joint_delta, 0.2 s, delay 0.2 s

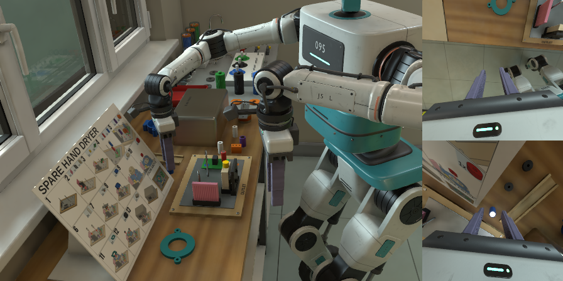R joints 77 32 -85 75 -100 86 -137, 550 -195 43, 0 0 -100, 0 -100 0, 51. L joints 113 60 -104 116 103 -91 39, 399 271 198, 0 0 -100, -26 -97 0, 40. Torso joints 312. Base. Camera 712 955 764, -22 -84 -50, -95 30 -8

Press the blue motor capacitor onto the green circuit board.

R489496495492493486497460 B500500500
